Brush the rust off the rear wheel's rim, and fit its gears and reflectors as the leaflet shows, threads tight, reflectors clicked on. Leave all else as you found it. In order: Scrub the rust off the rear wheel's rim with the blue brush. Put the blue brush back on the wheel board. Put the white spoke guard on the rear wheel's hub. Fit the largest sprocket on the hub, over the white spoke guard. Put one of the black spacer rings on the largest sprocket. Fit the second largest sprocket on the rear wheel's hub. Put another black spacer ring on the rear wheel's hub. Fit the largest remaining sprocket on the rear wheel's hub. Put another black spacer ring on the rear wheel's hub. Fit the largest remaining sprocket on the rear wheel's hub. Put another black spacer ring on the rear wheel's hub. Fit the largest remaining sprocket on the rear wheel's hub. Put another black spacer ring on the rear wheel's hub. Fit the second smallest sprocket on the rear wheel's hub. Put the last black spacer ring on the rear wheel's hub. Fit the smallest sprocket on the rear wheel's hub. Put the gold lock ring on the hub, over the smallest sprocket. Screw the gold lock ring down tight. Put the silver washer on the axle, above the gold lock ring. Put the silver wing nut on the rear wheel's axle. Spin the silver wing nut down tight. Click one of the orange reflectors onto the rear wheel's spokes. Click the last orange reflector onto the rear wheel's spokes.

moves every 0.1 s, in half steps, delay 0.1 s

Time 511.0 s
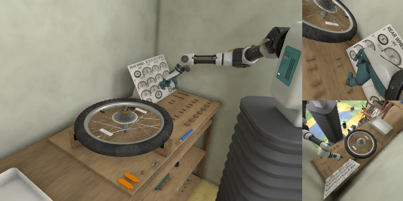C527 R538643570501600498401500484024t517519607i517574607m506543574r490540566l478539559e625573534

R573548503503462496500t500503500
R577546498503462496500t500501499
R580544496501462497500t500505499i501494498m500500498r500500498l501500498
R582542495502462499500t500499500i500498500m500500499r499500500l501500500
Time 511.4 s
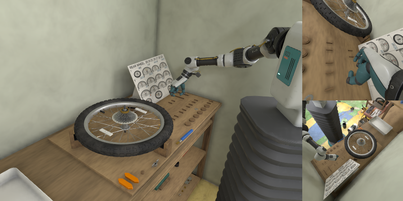C527 R554654571503600499409503458020t516522606i517570607m506543574r490540565l479539559e627573534

R586540491500462500500t501505499i501494498m500500498r500500499l500500499
R590538489501462502500t500499500i499503501m500500501r500500501l500500501
R584532487501464502500r500500501
R580526487499466503500t500498501
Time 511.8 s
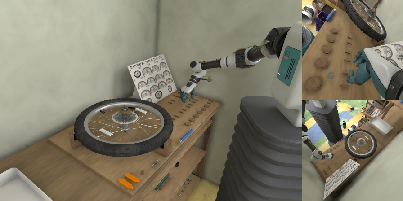C527 R572663570502600501424502435018t517524606i517569607m506543574r490540565l479539559e630574533

R567518488499472503500
R550512491499480503500
R524504494
R508498493500496500500
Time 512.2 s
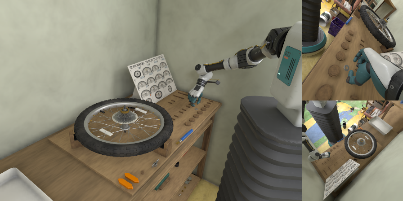C527 R583666569500600500435500424019t517523607i517571608m506543574r490540566l479539559e632574533

hold
hold
hold
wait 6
R502494495
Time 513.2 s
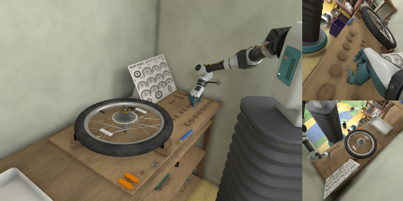C527 R583666568500600500435500424019t517523607i517571608m506543574r490540566l479539559e632574533

hold
hold
hold
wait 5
R503512496
